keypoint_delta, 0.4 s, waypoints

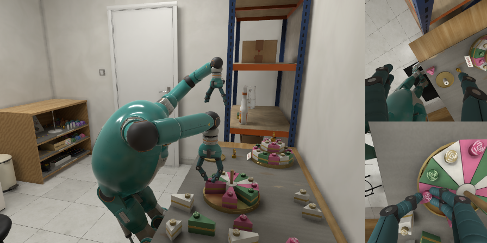R 106 453 862, 1 100 -1, 97 -1 -23, 13, tips 0 -15 145, 12 15 146, -12 14 147. L 206 247 1456, 0 100 1, 68 0 -73, 126, tips 0 75 145, 12 -74 147, -12 -74 147. Base. Camera 541, 0 25 97, 100 1 0

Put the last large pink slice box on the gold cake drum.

R500495500482499504518499496t500489500i500511500m500511500 L500500500 B500500500
